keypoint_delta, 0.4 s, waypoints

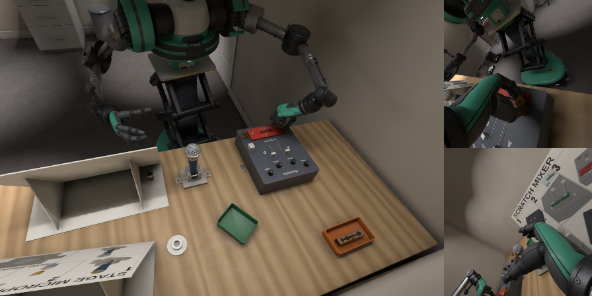R -208 531 554, 99 -16 3, 3 0 -100, 96, tips 15 -12 123, 21 106 124, 4 106 125, -13 107 122, -28 104 102. L 295 642 693, -1 100 -2, 88 0 -47, 18, tips 16 -29 124, 24 -62 126, 6 -62 125, -10 -42 56, -22 -41 51. Base. Camera 744, 6 76 65, 100 -8 0

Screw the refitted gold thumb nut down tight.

R500500500 L499500498507501500497501507t500503500i500497500m500496500r500500500l501501501 B500500500
